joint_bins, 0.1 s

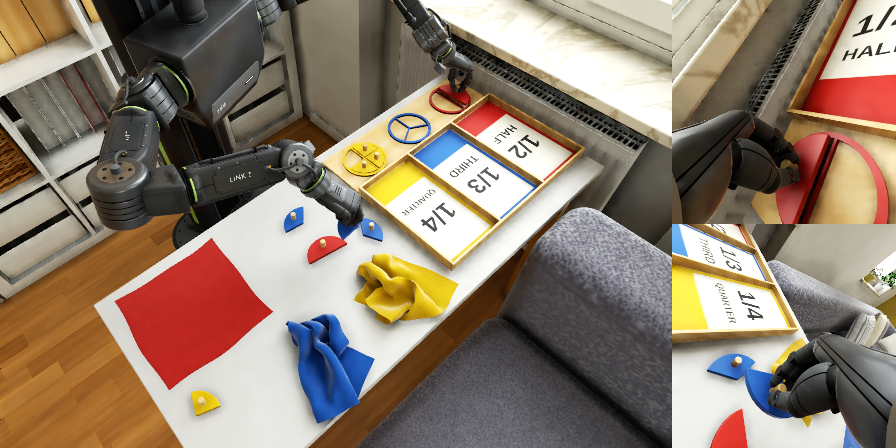R joints 112 55 -114 117 67 -54 56, 526 -179 102, 0 0 -100, 97 26 0, 3, tips 13 32 105, 20 47 105, 4 48 105, -9 36 47, -18 35 43. L joints 110 61 -126 97 58 -65 87, 567 399 41, -2 2 -100, -77 -64 0, 3, tips 12 -32 105, 21 -46 105, 4 -49 105, -9 -36 47, -18 -35 43. Torso joints 511. Base. Camera 834 -699 926, -31 49 -81, 87 48 -5

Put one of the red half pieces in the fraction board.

128 128 128 128 128 128 128 0 128 128 128 128 128 128 128 128 128 128 128 128 128 128 128 127 128 130 128 128 127 128 0 128 128 128 128 128 128 128 128 128 128 128 128 128 128 128 128 128 128 128
